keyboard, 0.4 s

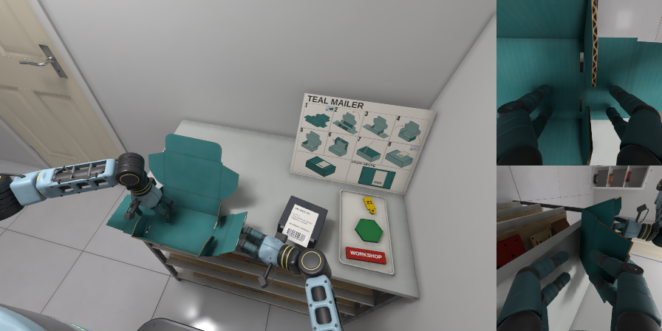R -22 700 287, -77 43 47, -44 -89 8, 28, tips 18 -22 131, 19 22 131, -19 22 131, -19 -22 131. L -313 724 399, 0 100 0, -96 0 27, 82, tips 19 50 131, 19 -49 131, -19 -49 131, -19 50 131. Base. Camera 1548, -1 78 63, 100 1 0

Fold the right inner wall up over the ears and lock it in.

L> a4 r3 s1 x8 thumb 0 -4 1 index 0 5 1 middle 0 5 1 ring 0 -5 1
